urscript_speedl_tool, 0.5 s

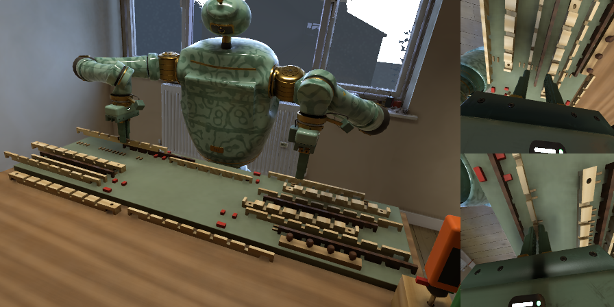R -330 379 952, 1 100 0, -36 0 -93, 7. L 209 327 687, 0 100 0, -36 0 -93, 30. Base. Camera 1231, 3 39 92, 100 -8 0

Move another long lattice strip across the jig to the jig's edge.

speedl(in_tool([-0.151, 0.037, 0.046, 0.00, 0.00, 0.00]), a=5) # right
rq_move(255) # right
speedl(in_tool([0.000, 0.000, 0.000, 0.00, 0.00, 0.00]), a=5) # left
rq_move(185) # left
set_base([0.000, 0.000, 0.000])
